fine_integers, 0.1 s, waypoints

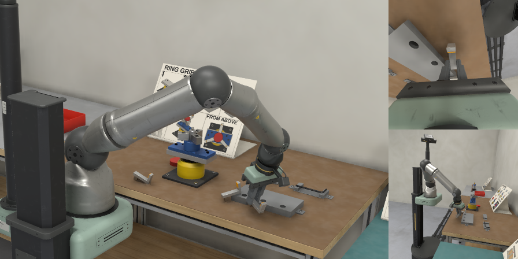R 444 -290 892, 12 31 -94, -93 37 0, 15. Base. Camera -1106 -1050 1691, 80 50 -32, 55 -84 4
44380,-28997,89222,-15924,23607,2773,1491,0,0,0

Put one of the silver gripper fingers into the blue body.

46291,-23400,95660,-15820,23674,2779,38,1,-7,1
